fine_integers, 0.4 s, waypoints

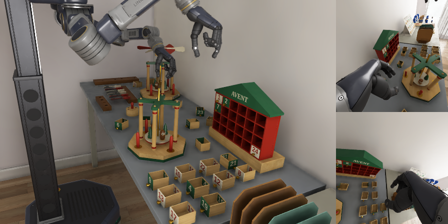R 404 -623 443, 0 0 -100, 86 -50 0, 22, tips 15 21 124, 15 73 126, 7 43 74, -10 40 66, -21 39 59. L 453 -209 275, -33 -33 -89, -70 72 0, 32, tips 14 -23 124, 24 -71 125, 7 -70 125, -10 -40 66, -22 -39 60. Base. Camera -63 -1313 568, 41 83 -37, 90 -43 4
40353,-62269,44299,-27216,-15664,22,2226,1486,2084,12422,1500,7296,12562,655,4323,7378,-973,4021,6575,-2144,3880,5925,45266,-20934,27544,10076,-24875,2537,3243,1436,-2303,12437,2401,-7074,12541,674,-7018,12506,-994,-4027,6596,-2161,-3916,5965,0,0,0

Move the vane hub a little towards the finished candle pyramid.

40354,-62276,44315,-27219,-15665,24,2250,1495,2091,12423,1554,7291,12483,652,4331,7397,-978,4018,6545,-2122,3882,5929,44703,-7495,25921,11504,-26385,1693,3264,1450,-2284,12438,2398,-7080,12539,671,-7024,12502,-998,-4035,6580,-2106,-3912,5912,2,-7,-3
